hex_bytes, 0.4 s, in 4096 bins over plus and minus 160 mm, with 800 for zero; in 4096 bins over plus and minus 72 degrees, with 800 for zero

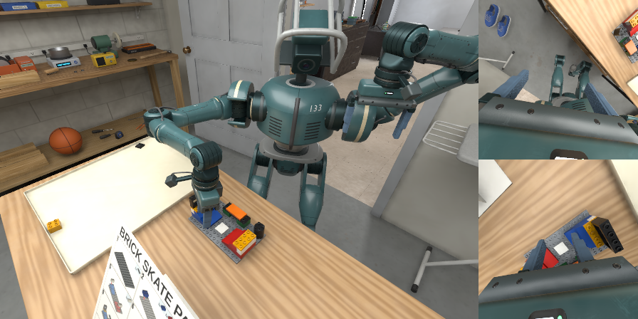R -104 539 447, -12 99 -5, -37 0 93, 50. L 334 305 528, 0 100 0, -97 0 25, 110. Base. Camera 626, 0 60 80, 100 0 0

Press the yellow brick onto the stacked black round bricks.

D27A6689781289878B8B2800800800800800800000800800800
